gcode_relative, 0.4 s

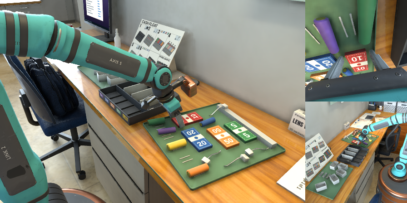R 589 104 27, 40 1 -92, -3 100 0, 72. Camera 198 -577 561, 34 80 -50, 92 -39 0

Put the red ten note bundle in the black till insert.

G91 G1 X-0.2 Y0.6 Z-4.1
